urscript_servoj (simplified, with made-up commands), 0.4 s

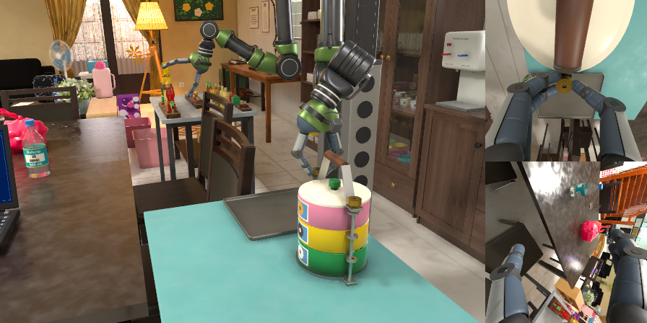R joints 12 -12 135 0 -109 0, 475 -304 1087, 79 -17 -59, 58 -12 80, 126, tips 0 -75 146, 12 74 147, -12 74 147. L joints 69 6 103 38 -94 116, 302 602 982, 0 0 -100, 100 -5 0, 15, tips 0 16 144, 12 -15 146, -12 -17 146. Torso joints 757. Base. Camera 696 1388 1288, -26 -91 -31, -96 28 -3
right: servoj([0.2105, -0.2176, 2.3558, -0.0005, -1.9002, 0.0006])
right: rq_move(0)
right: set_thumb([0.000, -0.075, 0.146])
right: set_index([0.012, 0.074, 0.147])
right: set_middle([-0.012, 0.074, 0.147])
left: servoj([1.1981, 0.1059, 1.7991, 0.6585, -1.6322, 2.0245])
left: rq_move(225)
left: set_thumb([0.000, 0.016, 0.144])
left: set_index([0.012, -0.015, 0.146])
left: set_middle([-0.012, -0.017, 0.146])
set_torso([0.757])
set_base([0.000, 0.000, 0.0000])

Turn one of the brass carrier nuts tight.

right: servoj([0.2113, -0.2178, 2.3559, -0.0001, -1.9002, 0.0000])
left: servoj([1.1480, 0.0335, 1.8886, 0.4302, -1.3697, 2.4878])
left: rq_move(207)
left: set_thumb([0.000, 0.021, 0.144])
left: set_index([0.012, -0.020, 0.146])
left: set_middle([-0.012, -0.022, 0.147])
set_base([0.000, 0.000, -0.0005])
